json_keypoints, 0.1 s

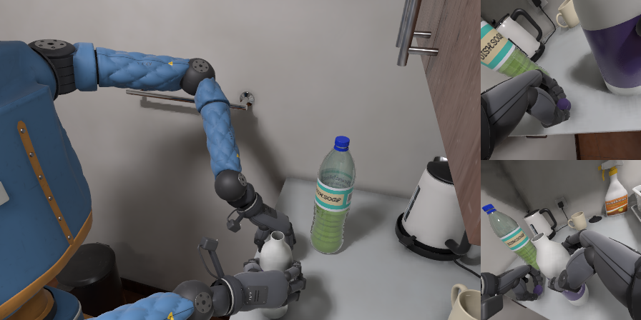R 583 137 136, -5 88 -47, 100 6 1, 58, tips 17 9 123, 27 83 125, 6 83 124, -15 79 121. L 550 271 38, -1 1 -100, -94 -35 1, 22, tips 17 -28 123, 25 -67 124, 6 -66 124, -14 -43 56. Camera 683 -384 717, -27 81 -53, 95 32 0
{"right": {"points": [589.2, 31.7, 193.0, 544.0, 134.9, 136.2, 621.5, 139.8, 136.7], "thumb": [16.8, 9.0, 123.4], "index": [26.9, 83.1, 124.5], "middle": [5.6, 83.2, 124.4], "ring": [-15.4, 78.6, 121.5]}, "left": {"points": [551.1, 269.9, 157.9, 529.8, 263.2, 38.1, 569.5, 278.3, 37.7], "thumb": [16.7, -27.5, 122.9], "index": [25.4, -67.3, 124.5], "middle": [5.6, -65.6, 123.9], "ring": [-13.5, -42.7, 56.5]}}

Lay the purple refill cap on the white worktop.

{"right": {"points": [589.1, 31.4, 193.3, 551.4, 135.2, 136.9, 613.8, 139.2, 137.2], "thumb": [20.0, 38.6, 118.9], "index": [25.9, 66.8, 122.6], "middle": [5.6, 72.9, 122.6], "ring": [-15.4, 76.5, 121.6]}, "left": {"points": [551.1, 270.2, 142.4, 536.9, 265.8, 22.5, 563.1, 275.8, 22.3], "thumb": [20.0, -51.2, 114.7], "index": [24.4, -55.1, 121.0], "middle": [5.6, -55.3, 119.7], "ring": [-13.4, -42.8, 56.4]}}
